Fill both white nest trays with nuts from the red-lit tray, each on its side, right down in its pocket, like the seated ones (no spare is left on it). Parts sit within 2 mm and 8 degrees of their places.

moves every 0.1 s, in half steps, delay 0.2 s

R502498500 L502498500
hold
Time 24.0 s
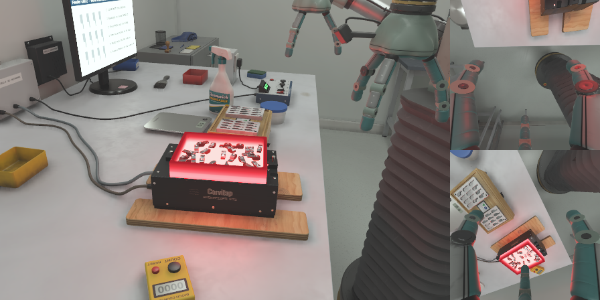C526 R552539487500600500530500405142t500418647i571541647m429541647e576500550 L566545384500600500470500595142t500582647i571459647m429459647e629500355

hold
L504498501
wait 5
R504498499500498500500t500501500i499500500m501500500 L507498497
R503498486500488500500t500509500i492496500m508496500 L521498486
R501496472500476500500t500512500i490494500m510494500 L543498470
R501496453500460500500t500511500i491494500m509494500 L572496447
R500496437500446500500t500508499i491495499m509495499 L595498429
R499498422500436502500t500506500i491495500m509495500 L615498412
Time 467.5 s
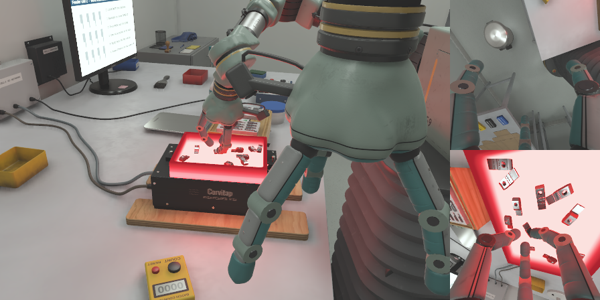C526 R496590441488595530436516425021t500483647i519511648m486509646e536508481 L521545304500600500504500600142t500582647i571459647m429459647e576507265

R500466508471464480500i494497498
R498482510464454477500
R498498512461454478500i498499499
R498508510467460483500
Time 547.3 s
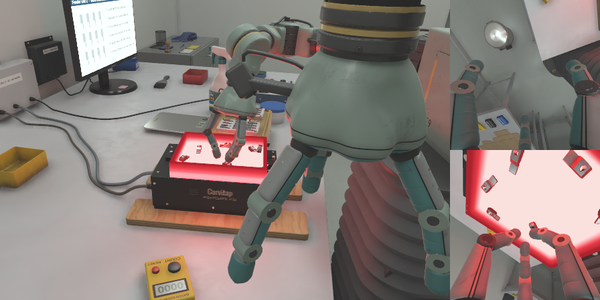C526 R500588422483595473598516493018t500483647i515508647m486508646e541536502 L521545304500600500505500600142t500582647i571459647m429459647e576508265

R508506510
R508504512i503502502
R509502514i505503502
R509500514i506504503
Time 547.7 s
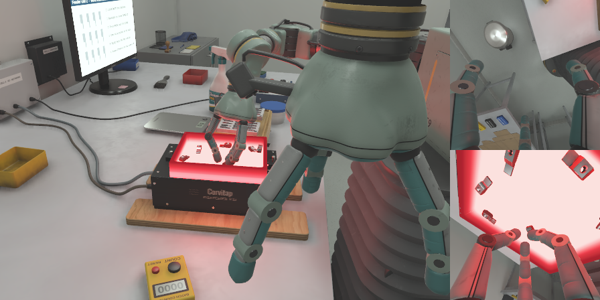C526 R501590423482595473598517494015t500483647i511506645m486508646e541538503 L521545304500600500504500600142t500582647i571459647m429459647e576508265

R509500514i507505504
R510500512i508505504
R510498512i509505504
R510494512i510505504
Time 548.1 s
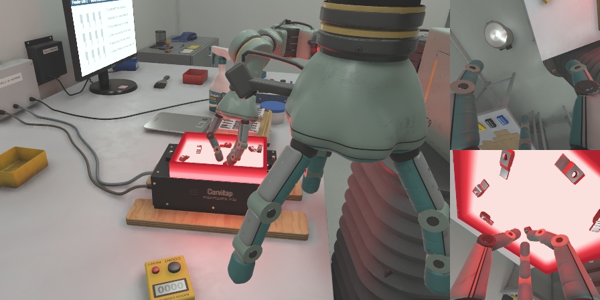C526 R502590425482594473598517494015t500483647i511506645m486508646e542538505 L521545304500600500504500600142t500582647i571459647m429459647e576508265

R508484512i510506504
R506472509i502501501
R505464507499512496500i497498499
R505466505498528489500i495497498
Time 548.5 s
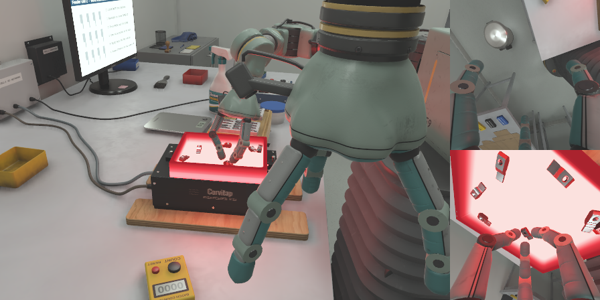C526 R503590426483595473598516494021t500483647i519511648m486508646e544537506 L521545304500600500505500600142t500582647i571459647m429459647e576508265

R504472503497552483500
R502478500496572477500
R500484498495588473500
R500488498496600471500
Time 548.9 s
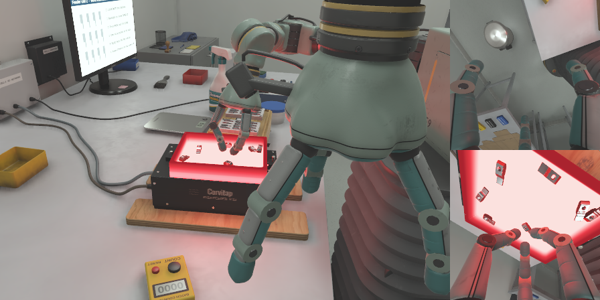C526 R503585427483595474597512481019t500483647i516509647m486508646e544535506 L521545304500600500504500600142t500582647i571459647m429459647e576508265

R500492498496606469500
R500494500498608471500
R500496500498610471500
R500496500499610475500
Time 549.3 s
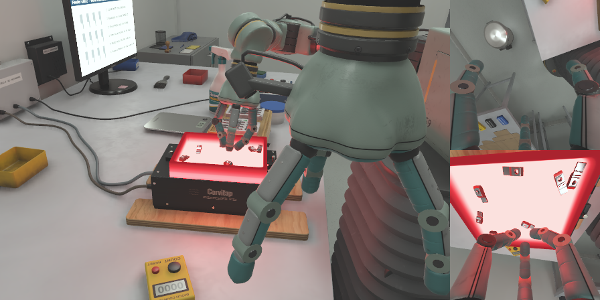C526 R503583427487597479575496434018t500483647i515509647m486508646e541535502 L521545304500600500504500600142t500582647i571459647m429459647e576508265

R502498498501610476500
R500498500502612478500
R500500498504612480500
R500502500505612483500
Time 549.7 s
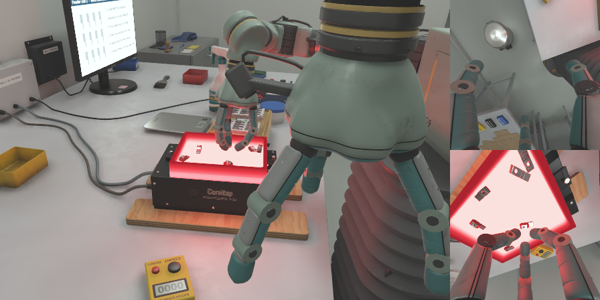C526 R503583427491599486522488403018t500483647i515509647m486508646e538536498 L521545304500600500505500600142t500582647i571459647m429459647e576508265

R502502500505612483500
R502502500507612485500
R500504500506604489500
R500506498508592491500e487520471
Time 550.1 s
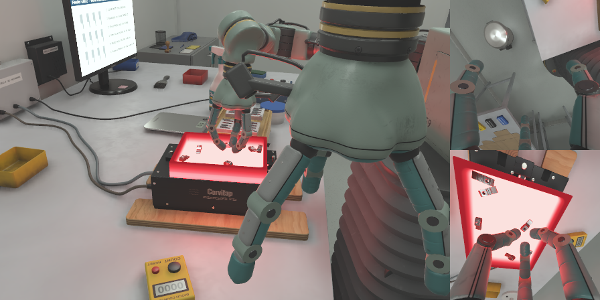C526 R503583427495600493459491409018t500483647i515509647m486508646e536537494 L521545304500600500504500600142t500582647i571459647m429459647e576508265

R502506500505572493500e489540471
R502506500505556495500e491552472
R502504502503538496500
R504504503502524498500
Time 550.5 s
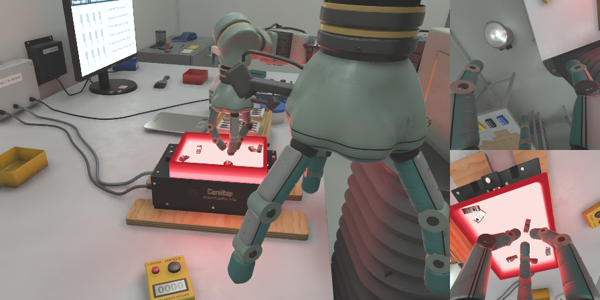C526 R503584427499600498418498443018t500483647i515509647m486508646e534541489 L521545304500600500504500600142t500582647i571459647m429459647e576507265

hold
R504500501
hold
hold
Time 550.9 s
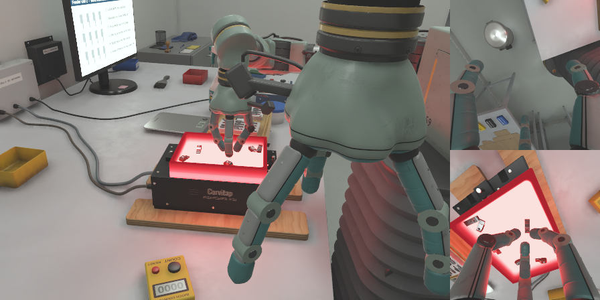C526 R503585427500600500409500458018t500483647i515509647m486508646e533546487 L521545304500600500504500600142t500582647i571459647m429459647e576507265

hold
R500498500493488505500
R498496498488474510500
R499496496480456519500e515536525
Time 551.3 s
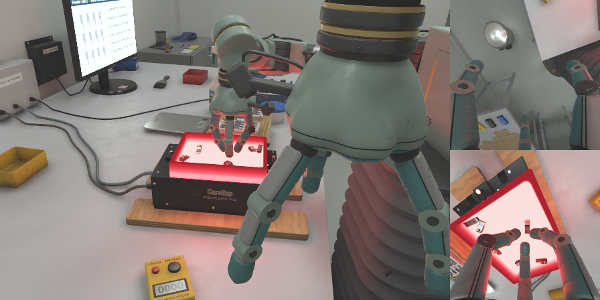C526 R503586427500600500409500458018t500483647i515509647m486508646e533546487 L521545304500600500504500600142t500582647i571459647m429459647e576507265

R497496493475442526500
R495498493471430533500
R495500493470428537500
R497512495478446530500
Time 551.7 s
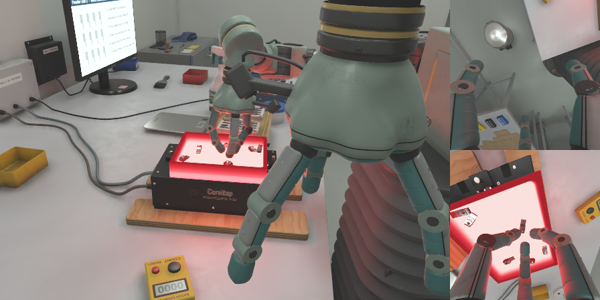C526 R502585425491599488423486438018t500483647i515509647m486508646e535550491 L521545304500600500505500600142t500582647i571459647m429459647e576507265

R501524496
R500530498
R502526500
R503518505
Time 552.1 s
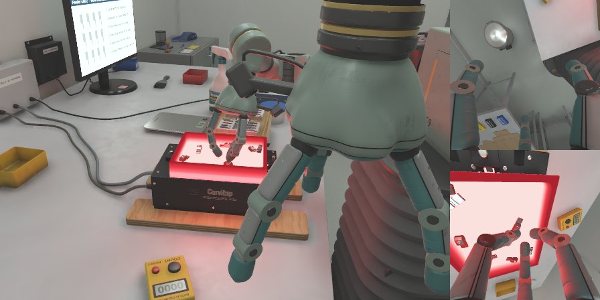C526 R501588424482595473447468422018t500483647i515509647m486508646e540559497 L521545305500600500505500600142t500582647i571459647m429459647e576507265

R506510509
R508508512t500497501
R508506512t500495502
R510504512t500492503
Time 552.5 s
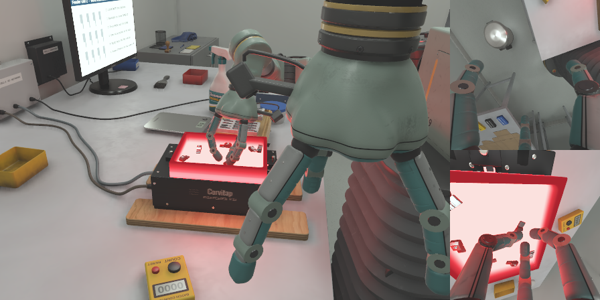C526 R501590424481594473448467422015t500488645i515509647m486508646e542561498 L521545304500600500504500600142t500582647i571459647m429459647e576507265

R510502512t500491504
R510502512t500490504
R509504514t500489505
R510500512t500493503
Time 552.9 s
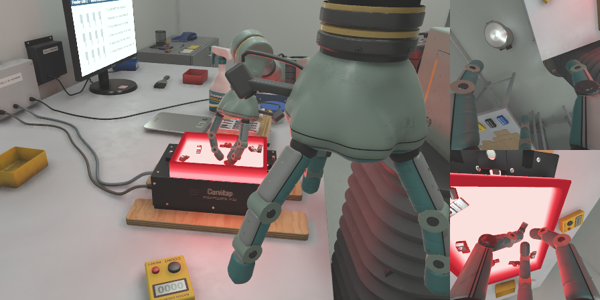C526 R502590426481594473448467422015t500487644i515509647m486508646e543561499 L521545304500600500504500600142t500582647i571459647m429459647e576507265

R509488514500500500500t500502499
R510478512
R506466509t500504498
R505454505503508496500
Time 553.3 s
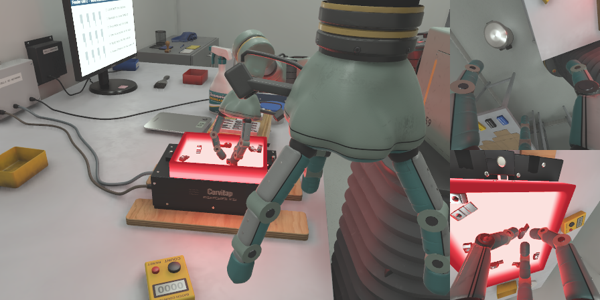C526 R503590427482594473447467422020t500480648i515509647m486508646e544562501 L521545304500600500505500600142t500582647i571459647m429459647e576507265

R504446501506518489500
R500452498514538478500
R499464496520556469500
R497482495525566468500
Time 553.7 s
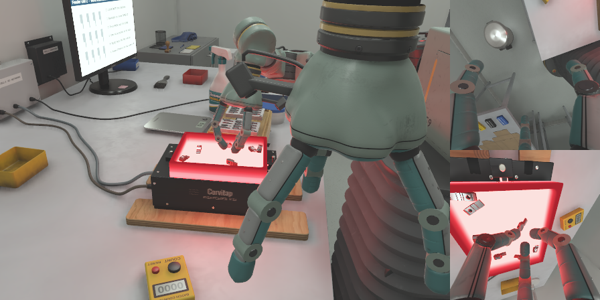C526 R504584428483596476442470424018t500483646i515509647m486508646e542557501 L521545304500600500504500600142t500582647i571459647m429459647e576507265

R497500495526566470500
R498514498525556478500
R500524498519544485500
R500522500512528492500
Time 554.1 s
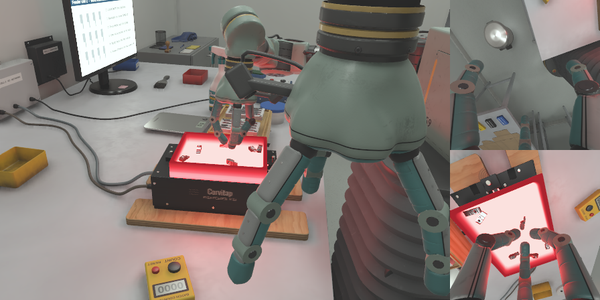C526 R503581428495600492416492447018t500483646i515509647m486508646e536548493 L521545304500600500504500600142t500582647i571459647m429459647e576507265

R502516500
R502508502
hold
R502500502
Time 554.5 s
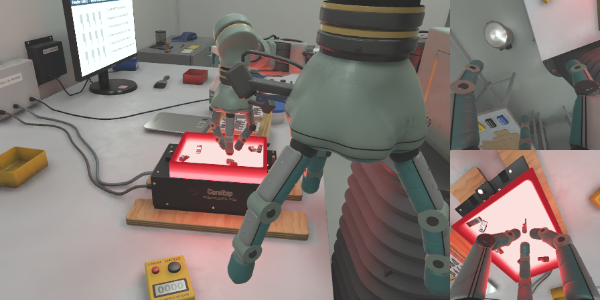C526 R503585428500600500408500460018t500483646i515509647m486508646e534547488 L521545304500600500504500600142t500582647i571459647m429459647e576507265

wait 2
R504512503
R504522503
R504528503
R502524502
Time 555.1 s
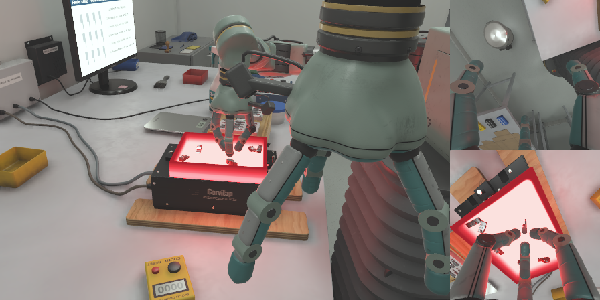C526 R503586428500600500408500461018t500483646i515509647m486508646e534548488 L521545304500600500505500600142t500582647i571459647m429459647e576507265

R502516502
R504510503t500504500i496498500m503498500
Ri495497500m504498500
Rt500504500
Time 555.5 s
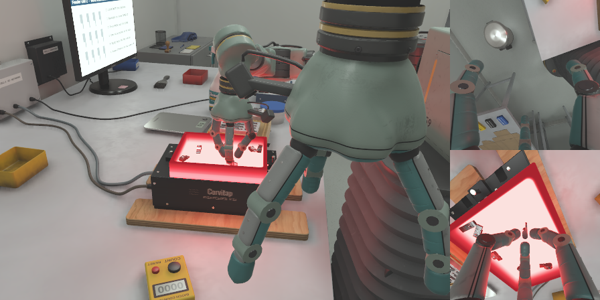C526 R503590428500600500408500461018t500483646i515509647m486508646e534552488 L521545304500600500504500600142t500582647i571459647m429459647e576507265

Rt500504500i495497500m504498500
R502498500t500504500i495497500m504498500
Rt500504500i495497500m504498500
Rt500504500i499500499m504497500
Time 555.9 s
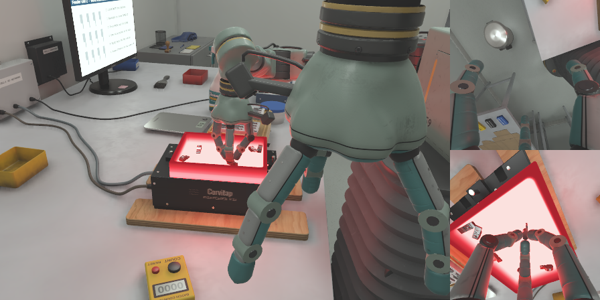C526 R503591428500600500408499461009t500487646i511506647m489506646e535552488 L521545304500600500504500600142t500582647i571459647m429459647e576507265

Rt500504500m505497500
Rt500505500
Rt500503498i495497498m504498497
Rt500507496i488493495m509494494
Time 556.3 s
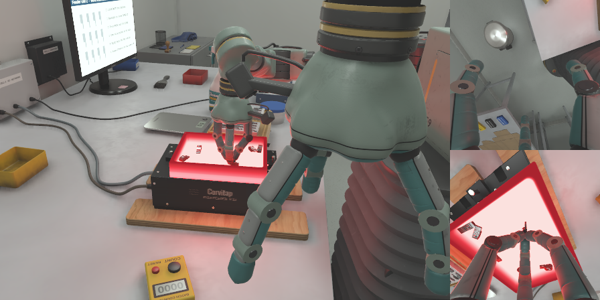C526 R503591428499600500408499461002t500491647i508505647m492504647e534552488 L521545304500600500504500600142t500582647i571459647m429459647e576507265

Rt500511493i483490491m514491490
hold
hold
hold
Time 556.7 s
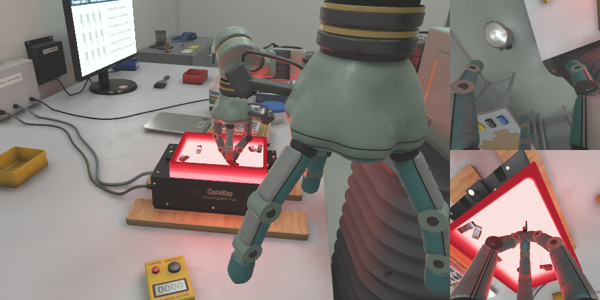C526 R503591428500600500408499461000t500492647i507505647m494503647e534552488 L521545304500600500504500600142t500582647i571459647m429459647e576507265

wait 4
R502492502
R502484502
R502470502
R504462503
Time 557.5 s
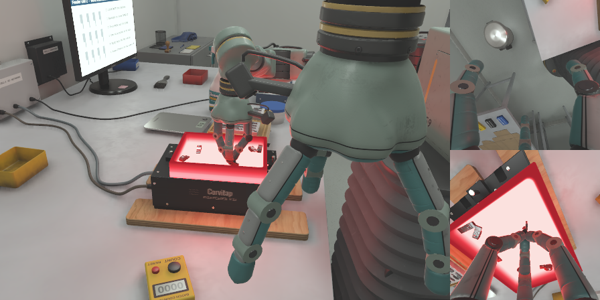C526 R503591428500600500408500461000t500492647i506505647m494503646e534552488 L521545304500600500505500600142t500582647i571459647m429459647e576507265

R504462503
R504468503
R502476502
R502484502
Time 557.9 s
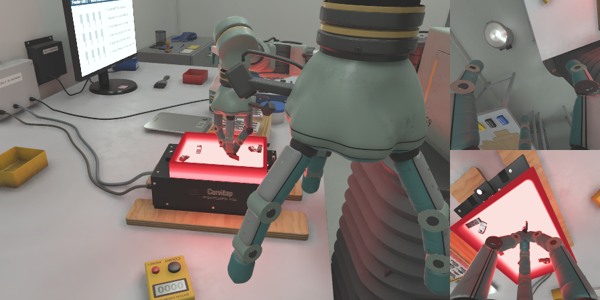C526 R503585428499600500408499461000t500492647i506505647m494503646e534549488 L521545304500600500504500600142t500582647i571459647m429459647e576507265

hold
hold
hold
hold
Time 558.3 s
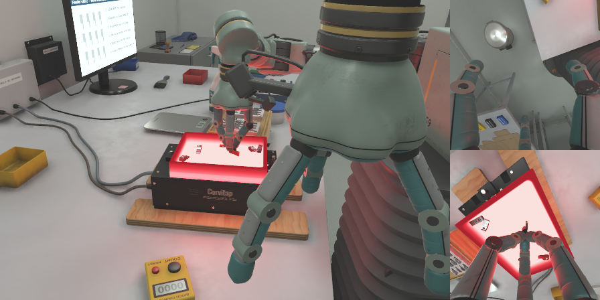C526 R503583428500600500408500461000t500492647i506505647m494503646e534546488 L521545304500600500504500600142t500582647i571459647m429459647e576507265

R502494523500496500500
R499492547500492500500
R496492581500486500500
R493494607500482500500
R493498629500478500500
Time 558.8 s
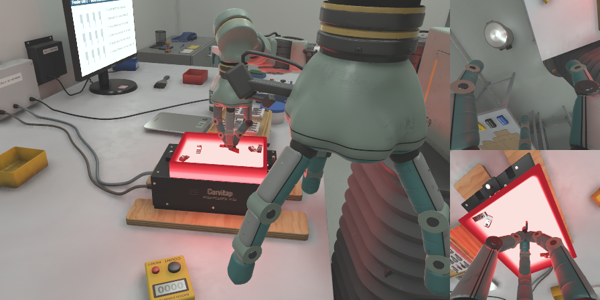C526 R503583432500600500409500458000t500492647i506505647m494503646e534546490 L521545304500600500504500600142t500582647i571459647m429459647e576507265

R493502641500476500500
R491506649500476500500
R491508651500476500500e563498582
R490510653500474500500e567500576
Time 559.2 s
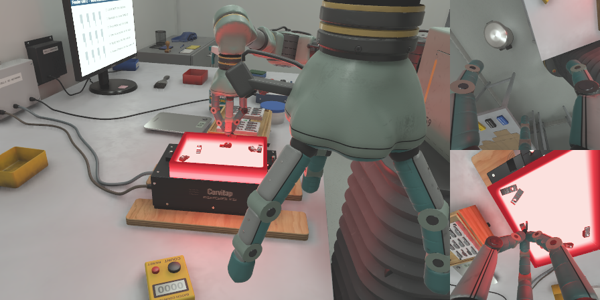C526 R502583452500600500415500447000t500492647i506505647m494503646e542544504 L521545304500600500505500600142t500582647i571459647m429459647e576507265

R493514651500474500500e564498568
R491520651500474500500
R492526647500476500500
R492528635500478500500
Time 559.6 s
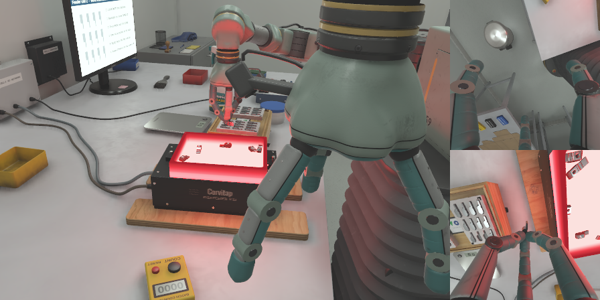C526 R500585477500600499423499436000t500492647i506505647m494503646e553543517 L521545304500600500504500600142t500582647i571459647m429459647e576507265

R494530615500480500500
R497532587500484502500
R498532561502490502500
R499526535
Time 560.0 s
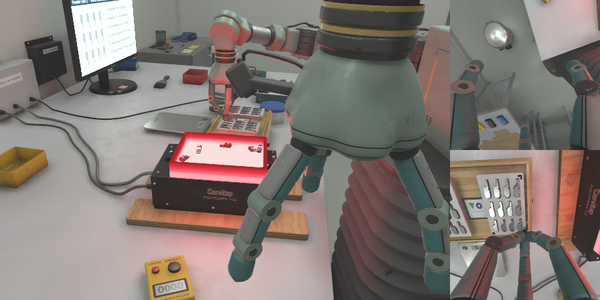C526 R499590498501600498432499427000t500492647i506505647m494503646e562543525 L521545305500600500504500600142t500582647i571459647m429459647e576507265

R501518516502498500500
hold
hold
hold
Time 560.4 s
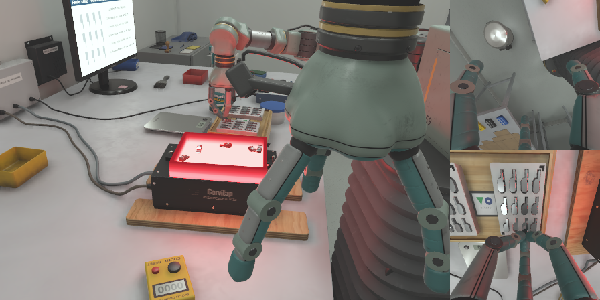C526 R498594504500600499434499425000t500492647i506505647m494503646e565544527 L521545305500600500504500600142t500582647i571459647m429459647e576507265

hold
R502498500
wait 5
R502504498
R503510496498498502500
R503514496
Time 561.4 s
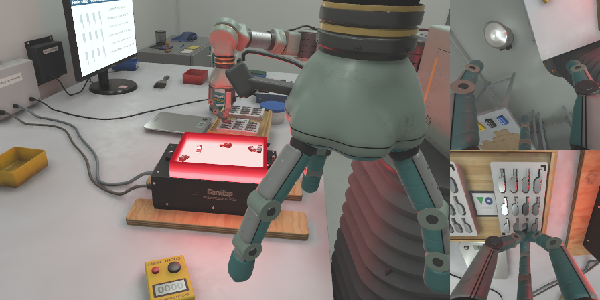C526 R498595504500600499434499425000t500492647i506505647m494503646e565545527 L521545305500600500504500600142t500582647i571459647m429459647e576507265

R502512498
R502510500
R502508500
R502506500
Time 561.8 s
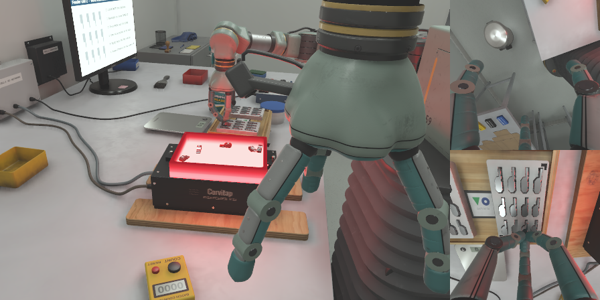C526 R498597504500600498435498424000t500492647i506505647m494503646e565546527 L521545305500600500504500600142t500582647i571459647m429459647e576507265

R502504500
hold
hold
hold
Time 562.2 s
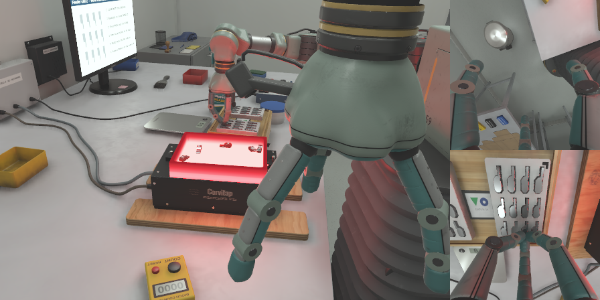C526 R498599504500600498435498424000t500492647i506505647m494503646e566547527 L521545305500600500504500600142t500582647i571459647m429459647e576507265

hold
hold
R502498498
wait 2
R502496498t500510495i487491491m512493492
Rt500503497i494495495m505498496
Rt500496499i503500498m497502499
Rt500494500i506502499m494504500
Rt500494501
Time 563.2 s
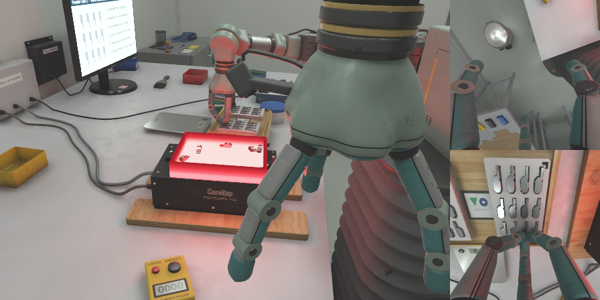C526 R498599504500600498435498424000t500492647i506505647m494503646e566547527 L521545305500600500504500600142t500582647i571459647m429459647e576507265

Rt500497501i504502501
R502496500t500496500i504502501m496503501
R502494500
R502486500
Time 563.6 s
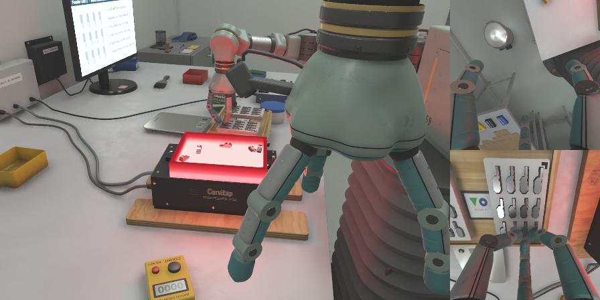C526 R498599504500600498435498424011t500486647i512507646m489506646e565547527 L521545305500600500504500600142t500582647i571459647m429459647e576507265

R502476500
R505458476498494500500m499500500
R510438437494480499500
R515430393492466500500
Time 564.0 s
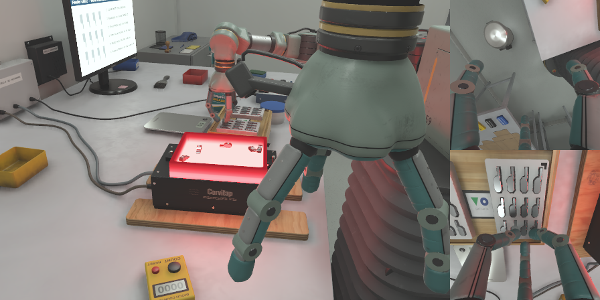C526 R498597504499600498435498424017t500483646i514508647m486509647e565546527 L521545305500600500504500600142t500582647i571459647m429459647e576507265

R519438363488456500500
R520452345488452500500
R519464339485450501500
R522472335485448501500
